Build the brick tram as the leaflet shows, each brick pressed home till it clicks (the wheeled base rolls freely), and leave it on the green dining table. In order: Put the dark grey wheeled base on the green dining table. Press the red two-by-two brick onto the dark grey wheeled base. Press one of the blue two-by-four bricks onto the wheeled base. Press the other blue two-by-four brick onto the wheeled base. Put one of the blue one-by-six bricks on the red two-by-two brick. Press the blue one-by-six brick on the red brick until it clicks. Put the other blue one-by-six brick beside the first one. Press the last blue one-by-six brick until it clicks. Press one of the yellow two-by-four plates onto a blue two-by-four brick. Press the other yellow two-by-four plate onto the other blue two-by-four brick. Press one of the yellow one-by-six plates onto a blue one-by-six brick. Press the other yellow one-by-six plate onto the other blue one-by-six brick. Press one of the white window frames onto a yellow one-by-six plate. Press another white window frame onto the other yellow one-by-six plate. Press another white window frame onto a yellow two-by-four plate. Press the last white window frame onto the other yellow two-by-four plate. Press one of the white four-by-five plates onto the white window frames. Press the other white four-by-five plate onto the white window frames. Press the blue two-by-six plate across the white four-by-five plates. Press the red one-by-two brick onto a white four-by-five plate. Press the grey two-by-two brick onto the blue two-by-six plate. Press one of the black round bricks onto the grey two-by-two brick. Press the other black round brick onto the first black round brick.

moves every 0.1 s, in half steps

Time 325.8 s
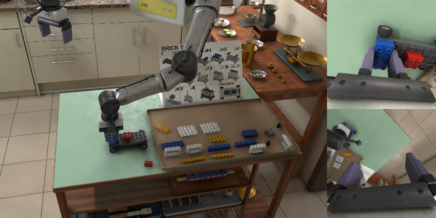C537 R405631528500600500412500547094e377596604 L454727498500600500598500520030e526656528

hold
hold
hold
hold
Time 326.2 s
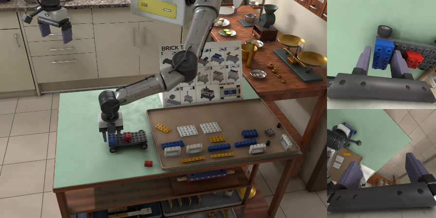C537 R405631528500600500412500547094e377596604 L454727498500600500598500520047e526656528

hold
L500498500
L503480500
L510462500500498500500
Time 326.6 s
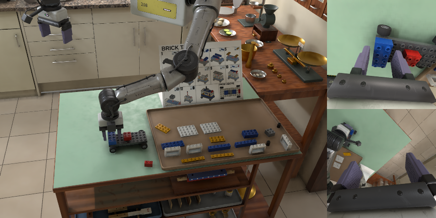C537 R405631528500600500412500547094e377596604 L454725499500600500598500520047e527656527

L538454504500488500500
L570460507500478500500
L597478513502470499500
L608494514502468499500
